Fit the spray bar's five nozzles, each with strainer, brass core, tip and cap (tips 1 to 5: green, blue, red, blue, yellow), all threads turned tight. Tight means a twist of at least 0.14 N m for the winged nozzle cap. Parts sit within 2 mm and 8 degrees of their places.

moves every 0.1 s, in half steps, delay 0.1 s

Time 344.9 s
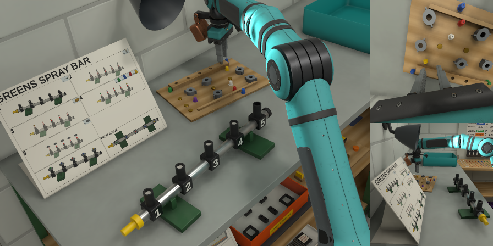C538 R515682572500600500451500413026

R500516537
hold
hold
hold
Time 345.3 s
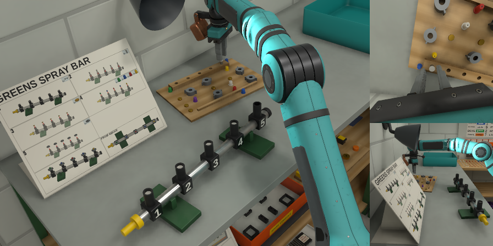C538 R515685579500600500451500413026

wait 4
R499496498
hold
R496502497
R494508497
R494512497
R495514496
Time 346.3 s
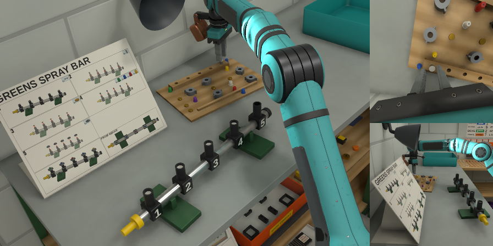C538 R514686579500600501451501413026

hold
hold
hold
R499498498500500500486
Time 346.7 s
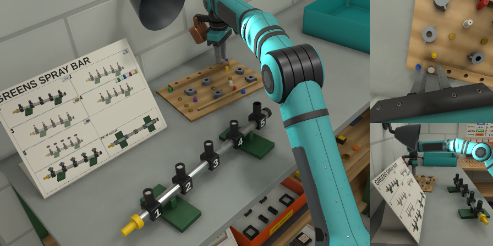C538 R514687579500600500451501413026

hold
hold
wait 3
R501478497
R500458496
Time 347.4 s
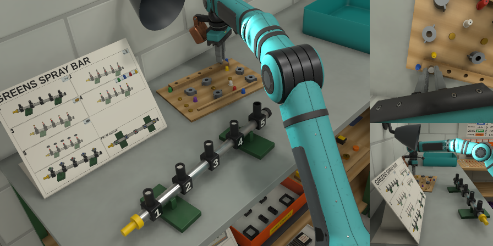C538 R514687579500600500451500413014

R501428490
R503410480
R509404451
R515412416
